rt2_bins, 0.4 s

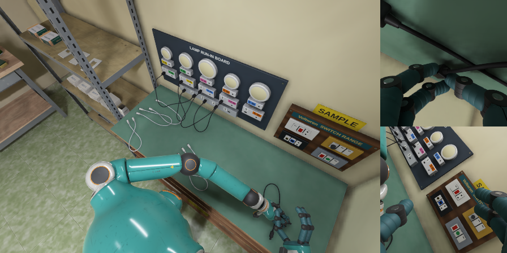R 381 -367 259, 80 60 7, 27 -46 85, 79, tips 0 -48 146, 12 47 147, -12 48 147. L 432 -413 25, 23 -76 -61, 79 52 -34, 0, tips 0 10 144, 12 -14 147, -12 2 143. Base. Camera 104 -205 1024, 40 39 -83, 61 -79 -7

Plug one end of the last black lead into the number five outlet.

0 128 128 128 128 128 128 94 128 128 128 128 128 128 128 128 128 141 135 167 126 107 138 255 128 127 128 128 130 127 128 129 128 128 128 128
